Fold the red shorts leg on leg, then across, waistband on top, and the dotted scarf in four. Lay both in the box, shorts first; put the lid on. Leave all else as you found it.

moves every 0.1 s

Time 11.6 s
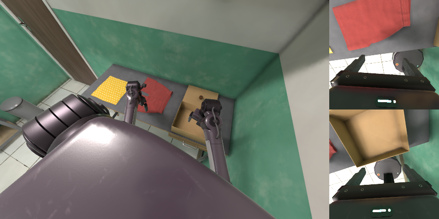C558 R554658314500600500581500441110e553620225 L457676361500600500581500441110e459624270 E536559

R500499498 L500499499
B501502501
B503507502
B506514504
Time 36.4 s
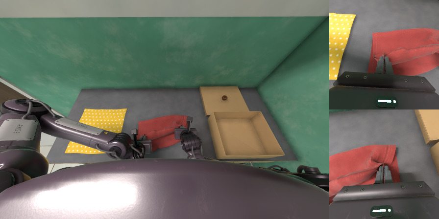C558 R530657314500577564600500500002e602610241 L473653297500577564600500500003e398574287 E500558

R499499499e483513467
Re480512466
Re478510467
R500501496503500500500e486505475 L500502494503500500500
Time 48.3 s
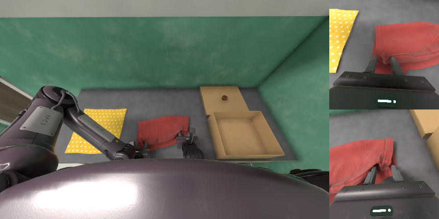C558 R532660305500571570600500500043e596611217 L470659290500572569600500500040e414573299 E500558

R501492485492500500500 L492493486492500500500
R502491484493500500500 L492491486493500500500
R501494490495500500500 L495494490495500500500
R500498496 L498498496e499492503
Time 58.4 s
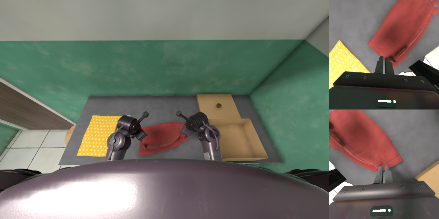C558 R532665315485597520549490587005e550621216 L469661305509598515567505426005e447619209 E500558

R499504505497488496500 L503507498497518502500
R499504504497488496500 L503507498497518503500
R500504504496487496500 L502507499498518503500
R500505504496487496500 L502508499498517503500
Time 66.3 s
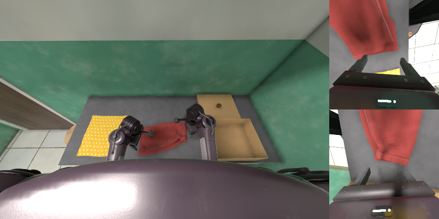C558 R540670313501600493480507598082e546623231 L463670296498600493475493404096e452620212 E500558

hold
hold
hold
R502499499 B500501500
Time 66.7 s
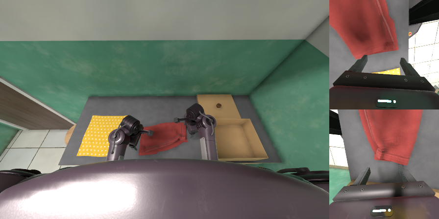C558 R540670313501600493480507598082e547623231 L463670296498600493475492404096e452620212 E500558

R503499499 B500503500
R502499499 B499503500
hold
hold
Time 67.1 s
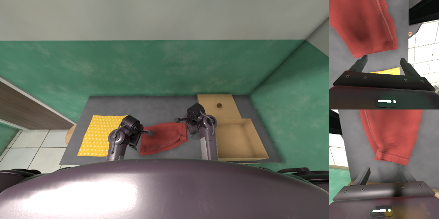C558 R541670313501600493480507598082e547623231 L463670296498600493475493404096e453620212 E500558

hold
R502500500
R501500500
hold
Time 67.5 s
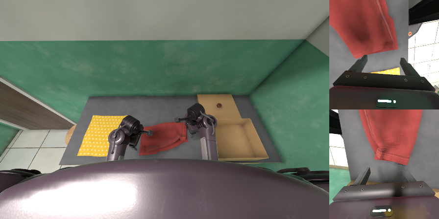C558 R541670313501600493480507598082e546623231 L463670296498600493475492404096e452620212 E500558

hold
hold
Re505501499
Re510501497
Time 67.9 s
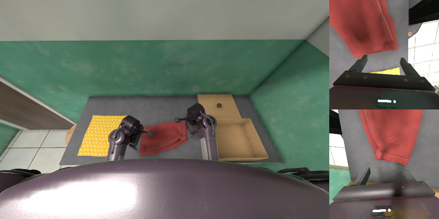C558 R542670313501600493480507598082e547623230 L463670296498600493475493404096e452620212 E500558

Re511501497
hold
hold
hold
B500501500
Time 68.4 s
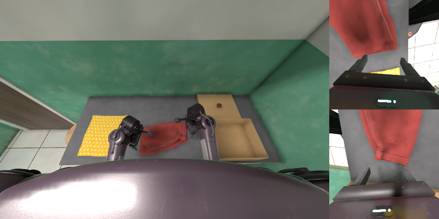C558 R541670313501600493480507598082e550623229 L463670296498600493475492404096e452620212 E500558

B499507500
B498515500
B496525500
B495533500
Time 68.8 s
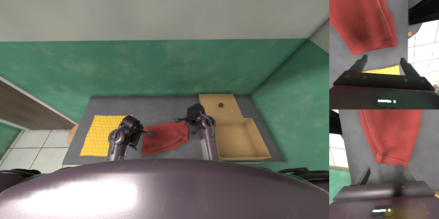C558 R540670313501600493480507598082e548623229 L462670296498600493475492404096e450620212 E500558

B494541500
B493548500
B492553500
B491557499
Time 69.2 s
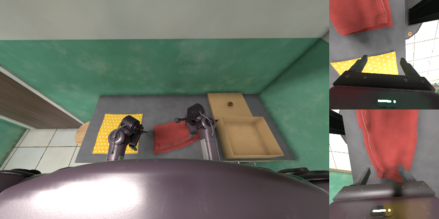C558 R541670313501600493480507598082e550623229 L463670296498600493475492404096e452620212 E500558

B491560499
B491562500
B491563500
B491562500
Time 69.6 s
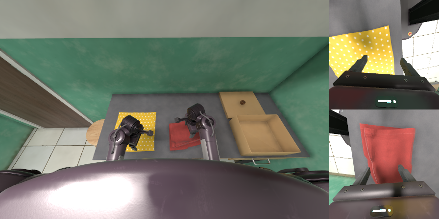C558 R541670313501600493480507598082e550623229 L463670296498600493475492404096e452620213 E500558

B491561500
B492557500
B492553499
B493548500
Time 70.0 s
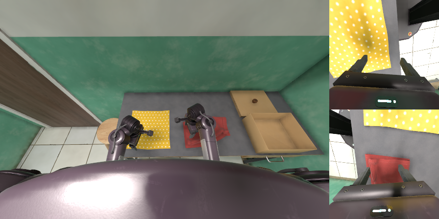C558 R542670313502600493480507598082e551623229 L463670296498600493475493404096e453620213 E500558

B494541500
B495533500
B496525500
B498517500
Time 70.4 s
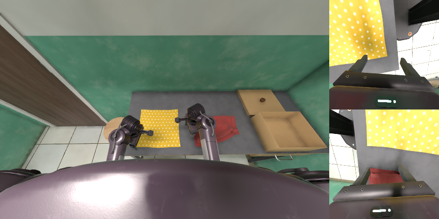C558 R542670313502600493480507598082e551623229 L464670296498600493475493404096e453620213 E500558

B499508500
hold
hold
hold
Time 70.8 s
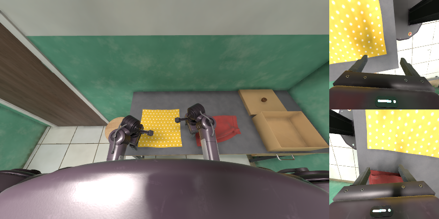C558 R542670313501600493480507598082e550623229 L463670296498600493475492404096e452620213 E500558

hold
hold
R511499503500507500497
R524500507500515500495
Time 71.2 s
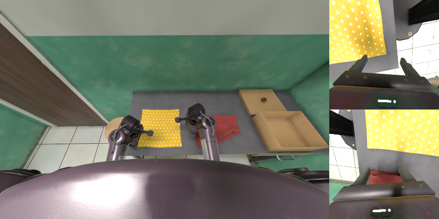C558 R544670314501600493485507599082e550623230 L463670296498600493475493404096e453620213 E500558

R529500508500517500500
R529500508501517500500
R528500508501517499500
R528499507500517499496
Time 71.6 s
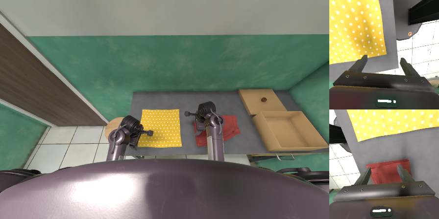C558 R556670318499600494511506599077e551624233 L463670296498600493475492404096e452620212 E500558

R529499507500517500500
R529500507500517500500
R529500508500516499500
R530500507500517499495
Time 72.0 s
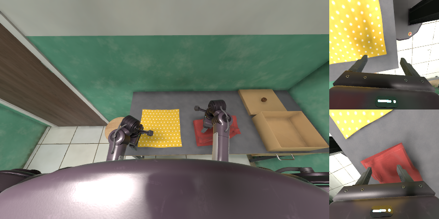C558 R567671321498600493533507594073e552624237 L463670296498600493475493404096e452620212 E500558

R530500507501517500500
R530500507501517500500
R530499506500517499500
R530499506500517499496
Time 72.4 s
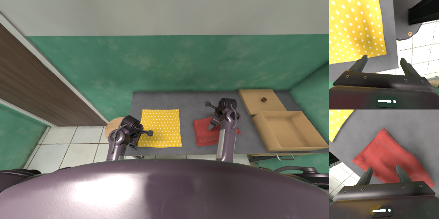C558 R582671325496600495560506580068e556624243 L463670296498600493475493404096e452620212 E500558

R530501506500517499500
R530501506501517500497
R531501506501518500500
R530502506500518499500
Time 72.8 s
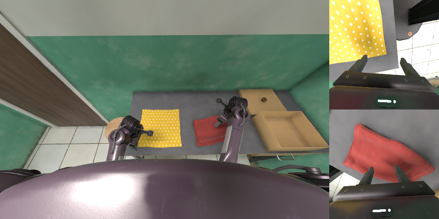C558 R596672328495600496579506561061e560623248 L463670296498600493475493404096e452620212 E500558

R531504506500518499500
R531504505500518500496
R532504505501518499500
R532505505501518499497
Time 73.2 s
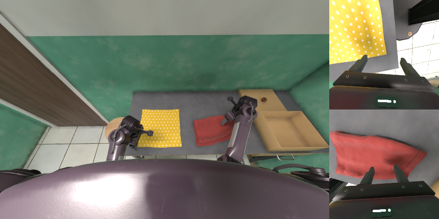C558 R610674330495600498593506537057e566621254 L463670296498600493475492404096e452620212 E500558

R531506505500518500500
R532505505500518500500
R532505505500518499500
R530505504500517499500
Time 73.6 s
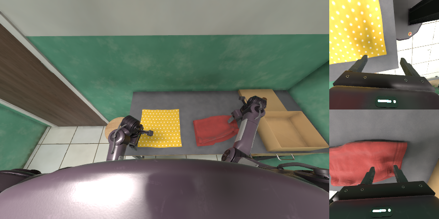C558 R625677333494600499599506510054e574618261 L463670296498600493475492404096e452620212 E500558

R518503502501511499500
hold
hold
hold
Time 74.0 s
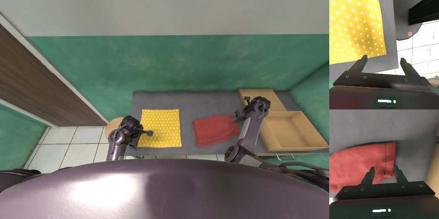C558 R629678334495600500600505500054e576617262 L463670296498600493475492404096e452620212 E500558

hold
hold
R501507497
R501514495
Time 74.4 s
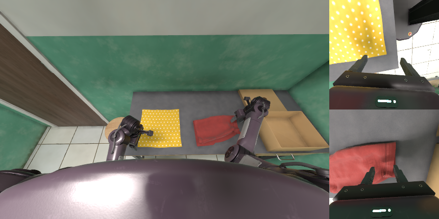C558 R630679333495600500600505500054e576617262 L463670296498600493475492404096e452620212 E500558

R501516495
R501515496
R501513497
R500512497
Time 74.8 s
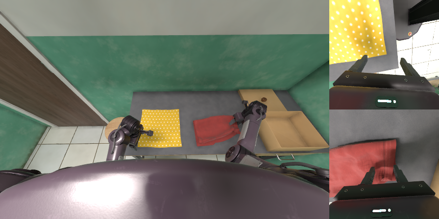C558 R631687332495600500600505500054e577617262 L463670296498600493475492404096e452620212 E500558

R499511498
R499509499500500500500
R499508499500500500497
R499507499
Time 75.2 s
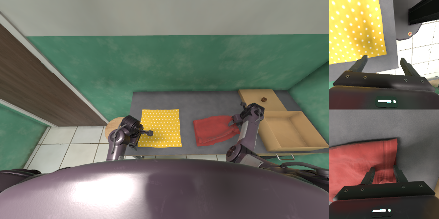C558 R631691332495600500600505500054e578616263 L463670296498600493475492404096e452620212 E500558

hold
hold
R499503499
hold
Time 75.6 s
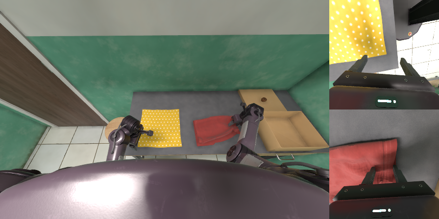C558 R631692332495600500600505500051e578616263 L463670296498600493475493404096e452620213 E500558

hold
hold
R498503499500500503493
R498503499500500504490
R497503499500499504500
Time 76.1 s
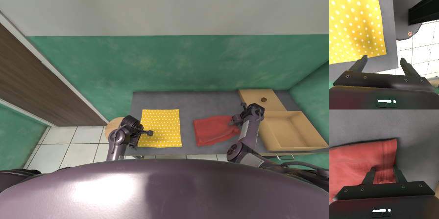C558 R631692332493600500600507500051e579615265 L463670296498600493475493404096e452620213 E500558

R495503499500499503490
R494503499
R493503498500500502490
R493503498500500503500
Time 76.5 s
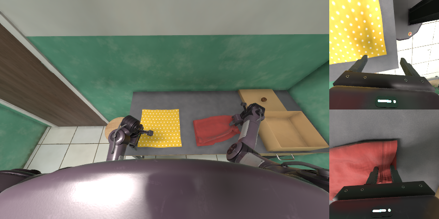C558 R630692332491600500600509500032e578615265 L463670296498600493475492404096e452620213 E500558

R492503498499500503490
R492503498499500503490
R493503498500500504495
R493503498500499504500
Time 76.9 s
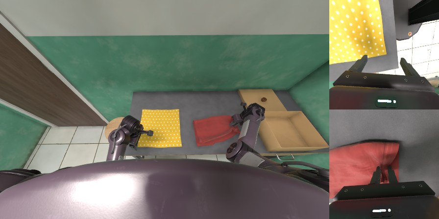C558 R629691332488599500599512500019e578615266 L463670296498600493475493404096e452620212 E500558

R493503498500499504493
R493503498500500504500
R493503498499500505496
R492503498499500506500
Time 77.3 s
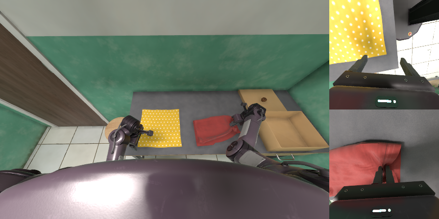C558 R628691332483598500598517500009e579614267 L463670296498600493475493404096e452620212 E500558

R493503498500500506495
R493503497500500506500
R493503497500500505500
R494503498
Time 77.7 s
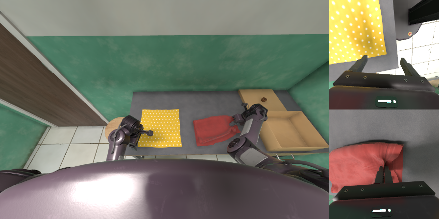C558 R627691332476597501597524500003e580613269 L463670296498600493475493404096e452620212 E500558

R495503498499499502500
R495503498499499501490
hold
hold
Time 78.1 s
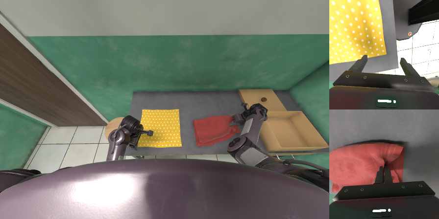C558 R626691332475597500597525501003e580613269 L463670296498600493475493404096e452620212 E500558

hold
R496501497500500499517
R497499497500500497529
R500498498499500495500
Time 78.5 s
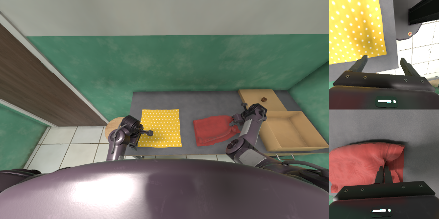C558 R626691332477597500597523501003e578614268 L463670296498600493475492404096e452620212 E500558

R502497498500500494540
R504496498500500495500
R505496499500500495536
R507497500500500496500
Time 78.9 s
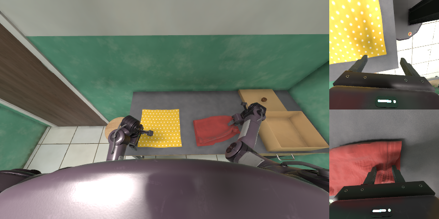C558 R628690332486599500599514500051e578615265 L463670296498600493475493404096e452620212 E500558

R506498499500500497500
R505498499500500497500
R504499499
hold
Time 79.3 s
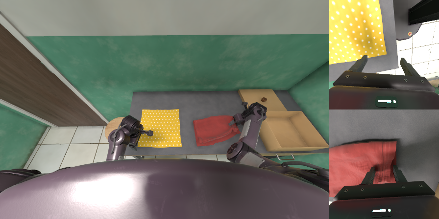C558 R631690332489599499599511500052e579615265 L463670296498600493475492404096e452620212 E500558

R501498499
hold
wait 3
R498499499
hold
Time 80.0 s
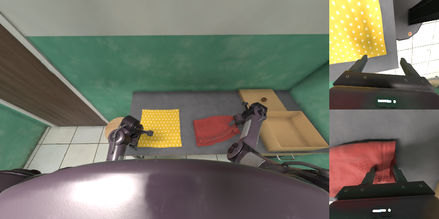C558 R631690332489599500599511500052e579615265 L463670296498600493475492404096e452620212 E500558

hold
hold
R498501499
R498504499
R498505499
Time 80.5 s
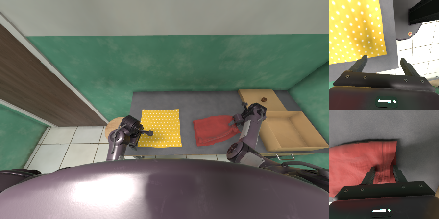C558 R630690332489599499599511500052e579615265 L463670296498600493475492404096e452620212 E500558

R498505499
hold
hold
hold
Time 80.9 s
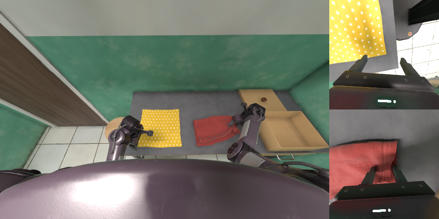C558 R631692332490599500599510500052e579615265 L463670296498600493475493404096e452620212 E500558

R498502499500500500494
hold
hold
hold
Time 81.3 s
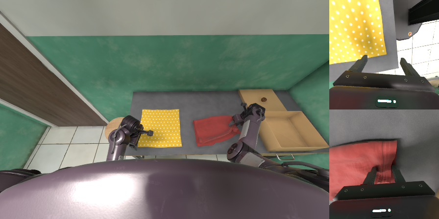C558 R631692332491600500600509500046e579615265 L463670296498600493475493404096e452620212 E500558

hold
hold
R497502499500500502495
R495502499
R494502498500499503495
